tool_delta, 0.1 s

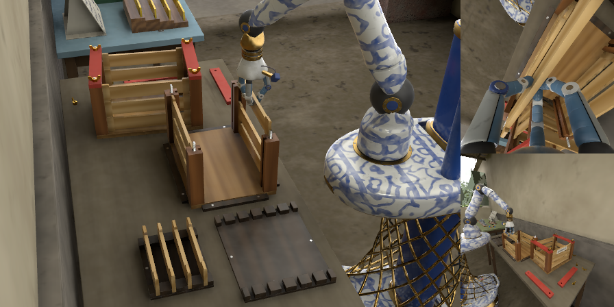R 65 948 1551, 2 100 3, -96 3 -27, 5, tips 0 -15 146, 7 5 143, -7 5 144. Base. Camera 1953, 0 59 80, 100 0 0

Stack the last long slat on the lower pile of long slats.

R501498503499502501495t500516492i487492491m513492491 B500500500
